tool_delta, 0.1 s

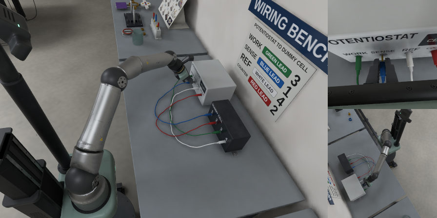R 209 735 893, 64 75 16, 23 0 -97, 11. Base. Camera 796, 5 74 67, 100 -7 0

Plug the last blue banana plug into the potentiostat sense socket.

R499502498500502500489 B500500500
